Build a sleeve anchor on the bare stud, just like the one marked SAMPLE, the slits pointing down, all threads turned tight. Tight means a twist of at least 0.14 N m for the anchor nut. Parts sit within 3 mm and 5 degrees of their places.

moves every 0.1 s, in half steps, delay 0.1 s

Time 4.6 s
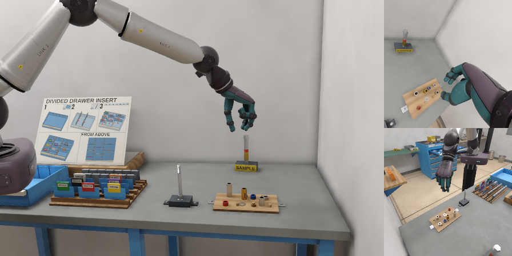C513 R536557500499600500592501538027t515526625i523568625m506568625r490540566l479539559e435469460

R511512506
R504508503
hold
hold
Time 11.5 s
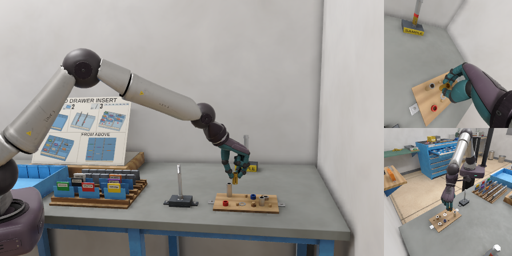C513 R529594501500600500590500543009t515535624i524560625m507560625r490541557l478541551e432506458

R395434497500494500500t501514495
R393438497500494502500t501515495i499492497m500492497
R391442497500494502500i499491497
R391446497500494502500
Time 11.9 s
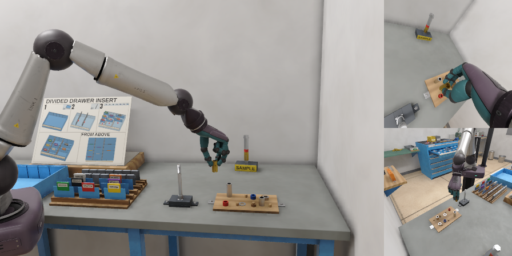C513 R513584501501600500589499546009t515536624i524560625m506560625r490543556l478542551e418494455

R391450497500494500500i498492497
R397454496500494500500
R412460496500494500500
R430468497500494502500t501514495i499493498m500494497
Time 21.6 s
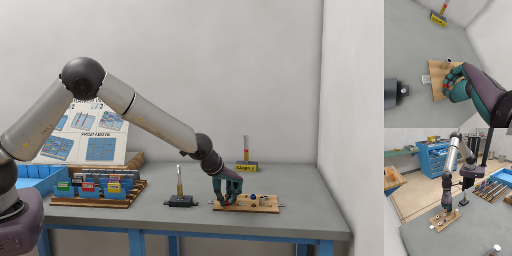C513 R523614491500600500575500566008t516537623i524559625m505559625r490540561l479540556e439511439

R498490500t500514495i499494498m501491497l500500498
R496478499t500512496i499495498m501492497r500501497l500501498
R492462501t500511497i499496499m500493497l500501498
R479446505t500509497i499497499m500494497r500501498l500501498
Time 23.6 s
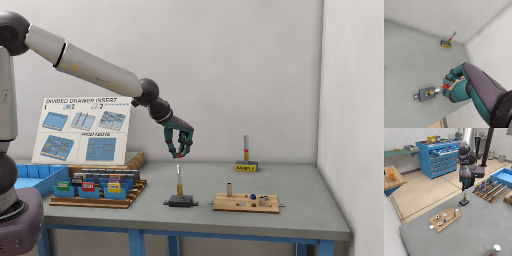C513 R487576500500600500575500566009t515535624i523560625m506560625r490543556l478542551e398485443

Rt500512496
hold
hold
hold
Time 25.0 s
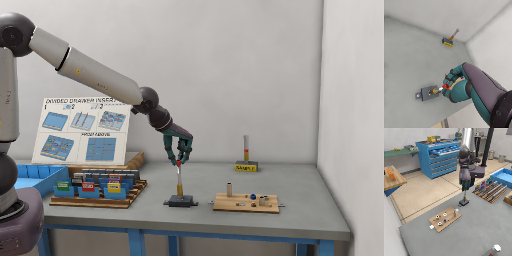C513 R486582500500600500575500566009t515535624i523560625m505560625r490543556l478542551e401485443

R498536498t499511496
R498544498
R498546500
R498548500t499513496i499495498m500492497
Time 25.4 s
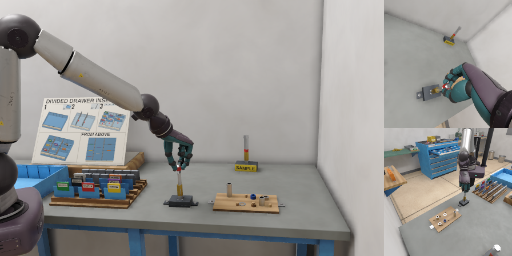C513 R486588500500600500575500566009t515535624i523560625m505560625r490543556l478542551e404487443

R498548500t500514495m500491496
R498542498
R498534498
R498522498t501515495i499495498m500490495
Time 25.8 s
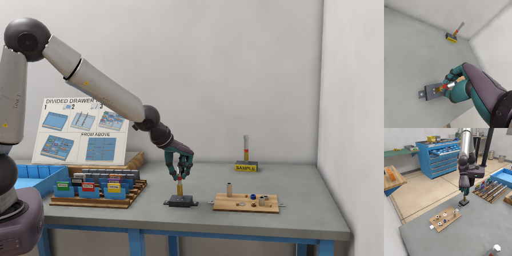C513 R486596500500600500575500566009t514535624i523559625m505560625r490543556l478542551e409489443

R498514498i499494498
R498508500t501516494
Rt500512496i499495499m500492497
R498502500t500504499i500499500m500497499
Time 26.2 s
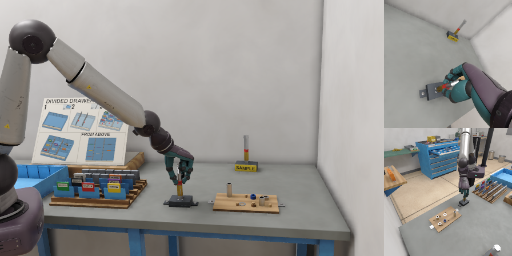C513 R486599500500600500575500566009t514535624i523559624m506560625r490543556l478542551e411490443

Rt500499500i500501500m500501500
R498500498t500497500i500503500m500503500
Rt500497500i500503500m500503500
hold
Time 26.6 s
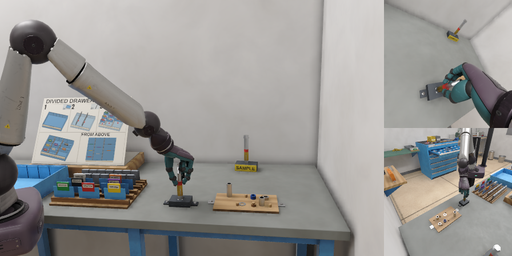C513 R486599500500600500575500566013t514533624i524561625m505561625r490543556l478542551e411490443

Rt500498500m500502500r500499501l500500501
Rt500498500i500501500r500498503l501498503
Rt501498500i500501500r500499503l500499503
Ri500502500m501501500r500498507l501498505
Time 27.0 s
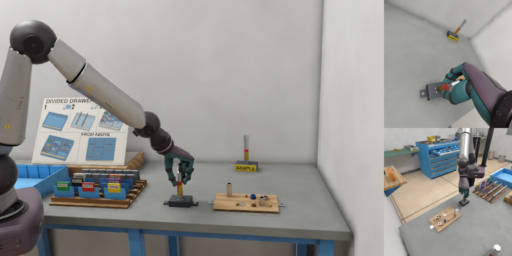C513 R486599500500600500575500566018t514530624i524563625m505564625r490542558l478541553e411490443

Rr500499505l500499503
Rr500500504
Rr500500502l500500502
Rt500499501r500500502
hold
R498492498t500496500i500503500m500503500r500500501l501500502
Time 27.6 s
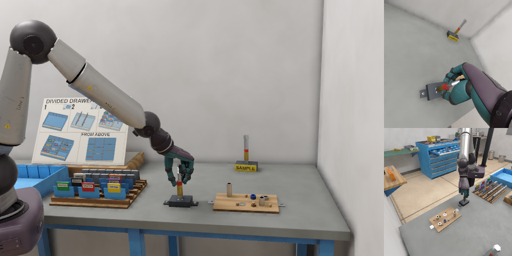C513 R486599500500600500575500566021t515529624i524565625m506565625r490540565l478539558e411490443

R498478498t500497500r500500501
R498456498
R498432500
R506412501
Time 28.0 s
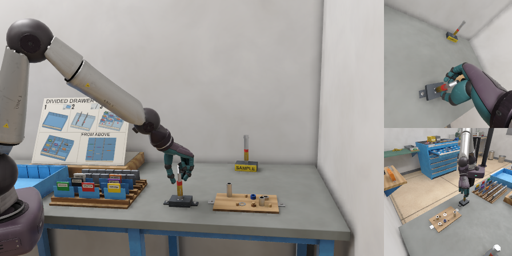C513 R486596500500600500575500566027t515526624i524567625m506568625r490540566l479539560e410489443

R520398503
R548412506
R579446511
R603488515
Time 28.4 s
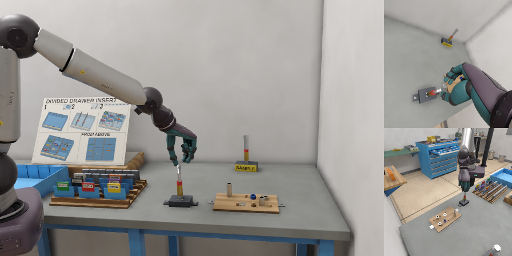C513 R490581501500600500575500566027t515526624i524568625m506568625r490540566l479539560e403486443

R613520516
R615540518
R611552516
R603558517
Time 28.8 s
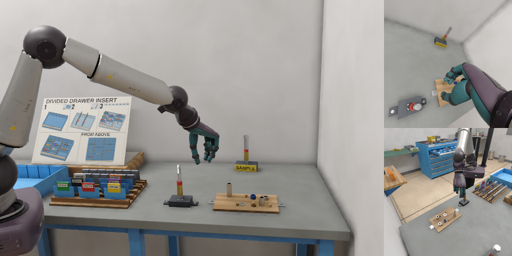C513 R508584504499600500575501566027t515526624i524568625m506568625r490540566l479539560e417493446

R591562513
R573558512
R553548509
R536536506
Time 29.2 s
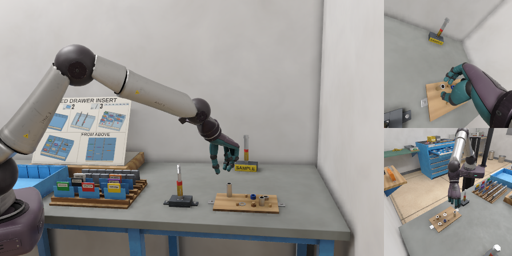C513 R523593506499600500575501566027t515526624i524568625m506568625r490540566l479539560e432504449

R522526502
R510518500
R504510499
hold
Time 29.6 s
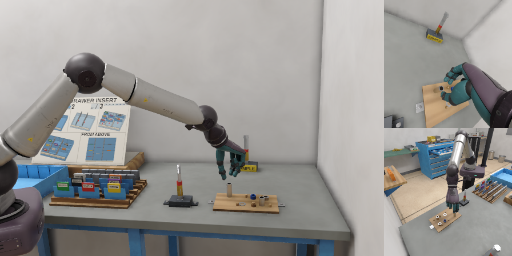C513 R527598507500600500575500566027t515526624i524568625m506568625r490540566l479539560e437509450

hold
R498500500
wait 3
R498510498
R498520498
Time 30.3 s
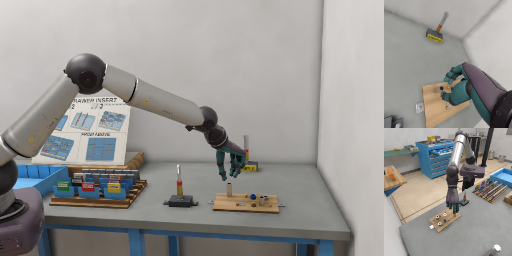C513 R527599507500600500575500566027t515526624i524568625m506568625r490540566l479539560e437509450

R498530498
R498532498
R498532500
R498530500
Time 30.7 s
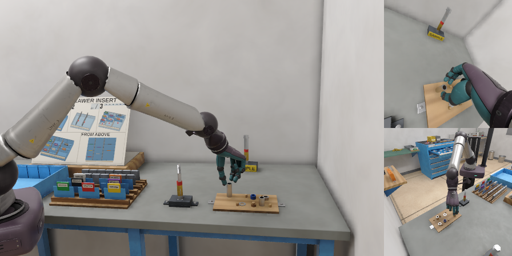C513 R527603507500600500575500566027t515526624i524568625m506568625r490540566l479539560e438511450

R498528500
R498522498t500506500i500497501m500495500
R498514498
R498508498t500506500i500496500m500495500
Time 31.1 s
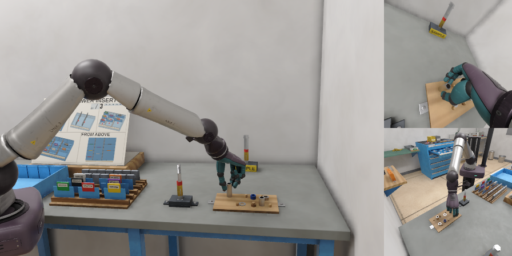C513 R527608507500600500575500566023t515528625i524567626m506566625r490540566l479539560e440513450

Rt500505500i500494500m500495500
Rt501509497i499494498m500496498r500500499l500500499
Rt502522491i498488496m499489495r500500497l500500497
Rt503528488i498486495m499487494
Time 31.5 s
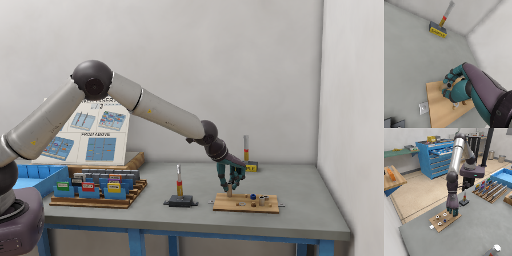C513 R527609507500600500575500566011t515534624i523561625m506561625r490540566l479539559e440513450

Rt503528488i498485495m499486494r500500497
Rt504530485i497483493m499483492r500500497l501501498
Rt503528486i497485493m499484492l501501498
Rt502524489i498487495m500487494r500500497l501501498
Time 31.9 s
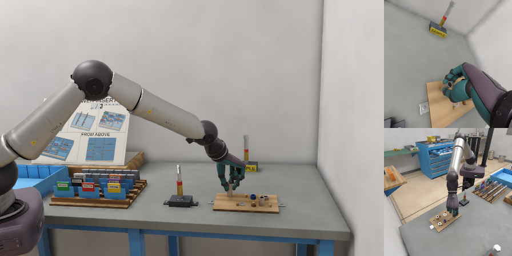C513 R527609507500600500575500566007t516538623i523560625m505560625r490540562l479540556e440513450

R498494500t501519492i499489496m501489495r500500497l500500498
R498488500500498500500t501517493i498490496l500500498
R496476499500496500500t500514494i498492497m501491496r500501497l500500498
R492462497500494500500t500512496i498493498m501492497l500501498
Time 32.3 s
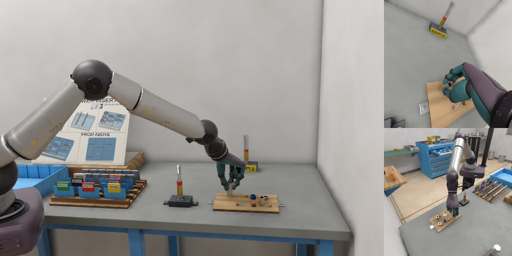C513 R527608507500600500575500566008t516537623i524559625m505560625r490540559l479540553e440513450

R481448495500494498500t500512496m501492496
R461434492500494500500t500514495m500491496r499501499l500501499
R439424488500494500500m500492496l500501499
R423418486
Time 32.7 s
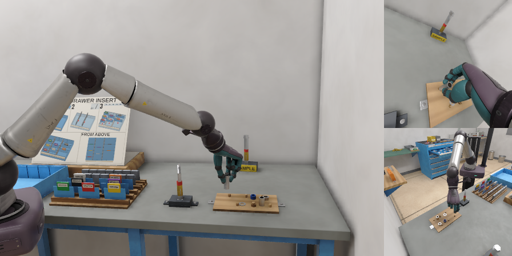C513 R524600506500600500573500569009t515536623i524559625m506560625r490542557l478542552e437509448

R413416484500494500500i499494498r500501499
R408418483
R405420485500494500500
R404422482500494500500
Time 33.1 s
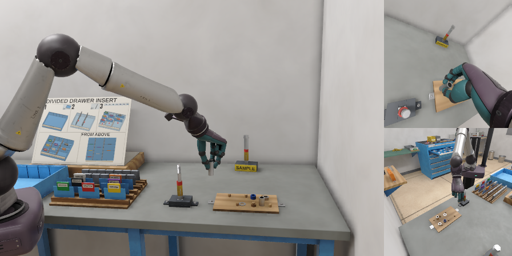C513 R510587504501600500571500571009t515536623i524559625m506561625r490542556l478542551e425498444

R406428483500494502500
R409434483500494502500
R419446487
R435458488500494500500
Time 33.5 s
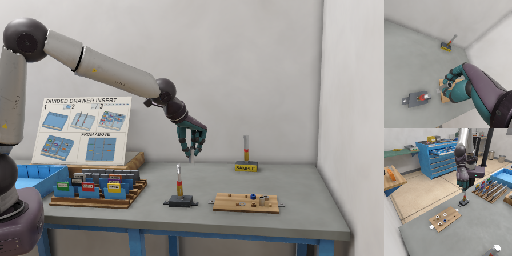C513 R495575502501600500568500573009t515536623i524559625m506561625r490542556l478542551e409489441

R451472490
R467482493500494502500
R479492495
R486496496500496502500
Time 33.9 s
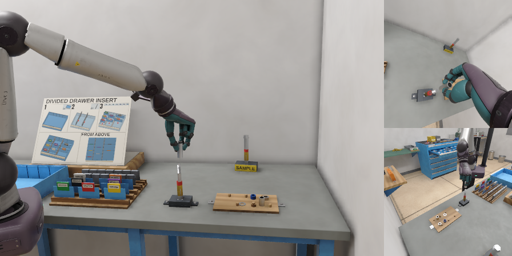C513 R487571500500600500566500575009t515536623i524559625m506561625r490542556l478542551e399485440

hold
Ri498493497m500491496r500501500
hold
hold
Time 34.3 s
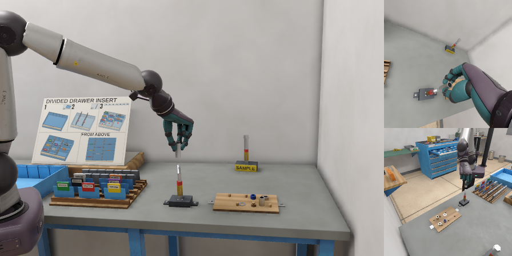C513 R486571500500600500565500576009t515536623i524559625m506561625r490543556l478542551e398485440

Rt501516495
Rt501518493i498492497m499490495
hold
hold
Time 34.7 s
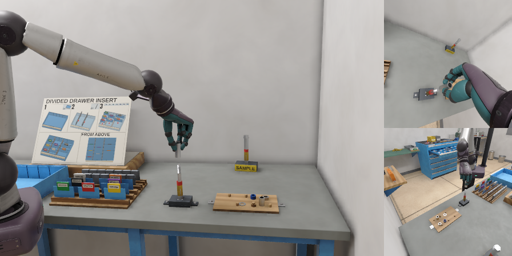C513 R486571500500600500565500576009t515536623i524559624m506560625r490543556l478542551e398485440

R500508500
R502518500m500489495
R500526500t501518493i498491497
R500528498t501519493
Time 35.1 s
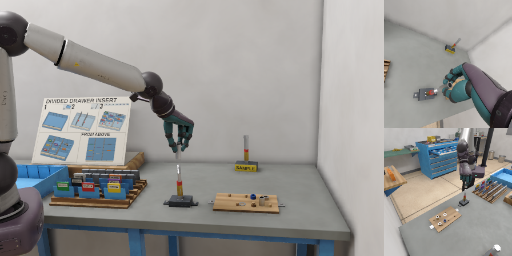C513 R487572500500600500565500576008t515536623i524559624m506561625r490543556l478542551e399485440

R498526498
R498522498
R498520500t501517493i498492497
R498520500t501516494m500490495
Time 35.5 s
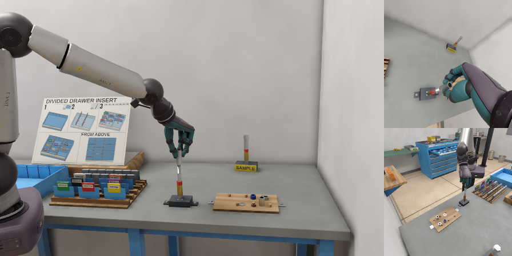C513 R487577500500600500565501576008t515536623i524559625m506561625r490543556l478542551e401486440

R496528497t501515495i498493498m500490496
R496536497
R494548497
R496552497m499491496
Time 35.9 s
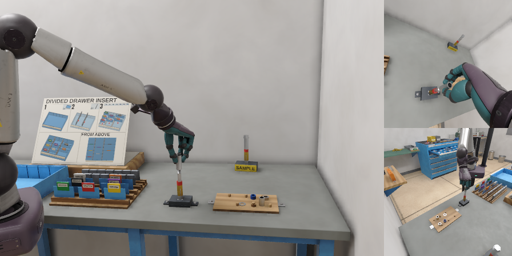C513 R486582500500600500565500576009t515536624i523559625m507560625r490543556l478542551e403487439

R496548497t501514495i499494497m499493496
R496538497t501512496i499495498m499493497
R496526499t501511496i499496498m500493497
R498516500t501514495i499494498m500491496
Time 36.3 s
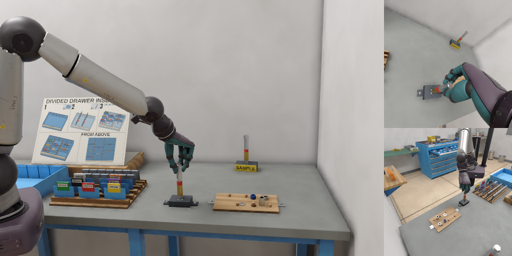C513 R486589500500600500565500576009t515536624i523559624m506561625r490543556l478542551e408488439

Rt501516494i499493498m500490496
R498504498t501513496i499494498m500492497
Rt500504499i499498499m500497499
Rt500499500i500502500m500501500
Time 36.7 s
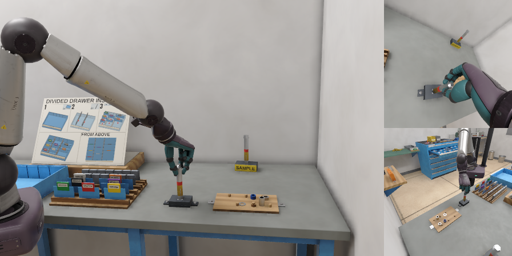C513 R486591500500600500565500576009t515536624i524559625m506560625r490543556l478542551e409489439

Rt500497500i500504500m500504500
hold
Rt500498500
Rt500498500m500500501r500499501l500499501
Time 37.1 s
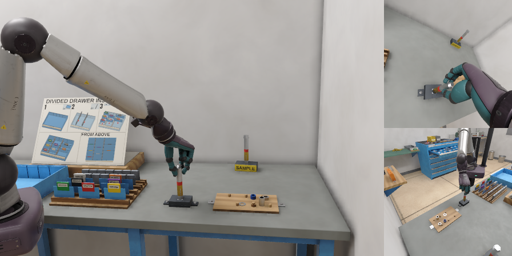C513 R486591500500600500565500576016t514532624i524563625m506564625r490543556l478542551e409489439

Rt500497500i500501500r500500503l500500503
Rm501500500r500499504l500499504
Ri500502501m500501500r500499503l501498506
Rm500501500r500497504
Rr500498504l500499502
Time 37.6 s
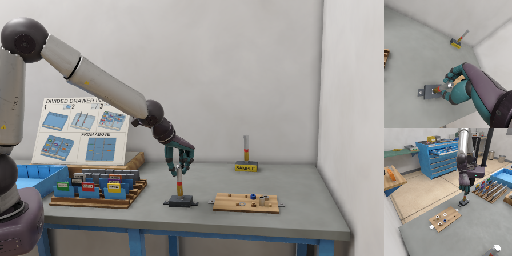C513 R486591500500600500565500576020t514530624i524564625m506564625r490542560l478540556e409489439

Rt501499501l500500502
R498492500r500500502
R498482500r500500502
R498464500r500500502
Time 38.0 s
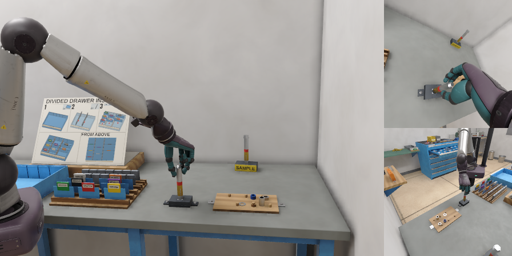C513 R486591500500600500565500576021t515529625i524565626m506565625r490540564l478540559e409489439

R498444498l501499501
R498434498
R498434498
R498448498
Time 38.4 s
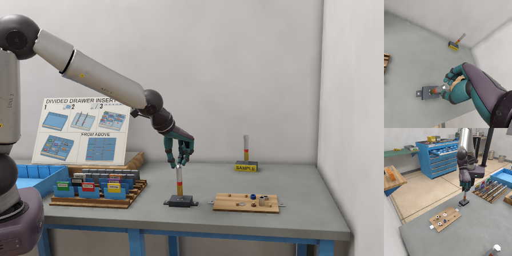C513 R486582500500600500565500576021t515529625i524565626m506565625r490540566l479539560e405487439

R498464498
R500478498
hold
hold
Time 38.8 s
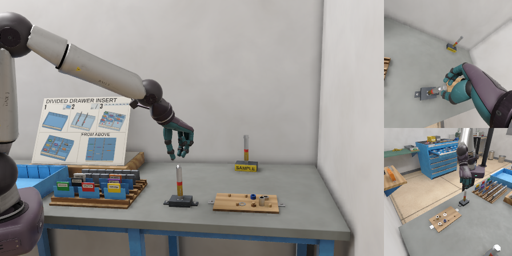C513 R486577500500600500565500576021t515529625i524565626m506565625r490540566l479539560e401486439

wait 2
Rt500496501i500506502m500497498
Rt500484502i498519503m499485486
Rt500470501i496531501m499479468
Rt500465498i493533497m500483456
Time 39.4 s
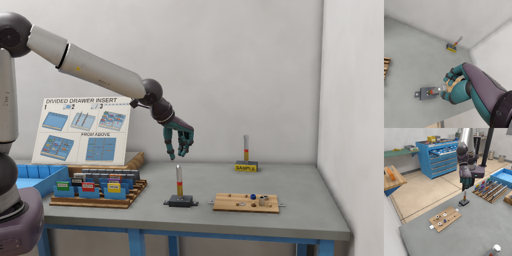C513 R486576500500600500565500576027t515524626i524572628m506560622r490540566l479539560e401486440

Rt500474496i494523495
Ri495511496m501499484
Rm501500495
Rm500501496
